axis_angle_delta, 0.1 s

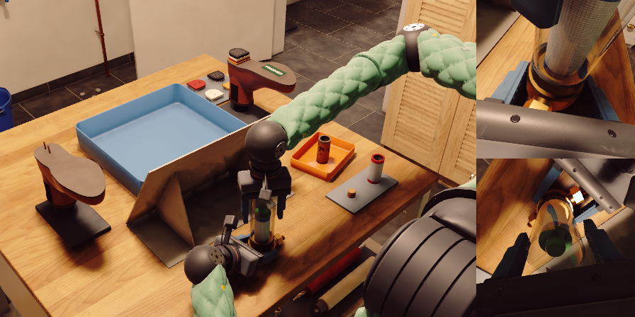R 576 1 120, 1 0 -100, 53 85 0, 70. L 576 3 21, 8 -91 -42, -100 -9 0, 68. Camera -67 692 993, 58 -55 -60, -69 -73 1

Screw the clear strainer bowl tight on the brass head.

right position: 0.0 0.0 0.0; rotation: -0.01 0.01 1.00 27.5
left position: 0.0 0.0 -0.1; rotation: 0.95 -0.24 -0.19 0.4; gripper: 5.8
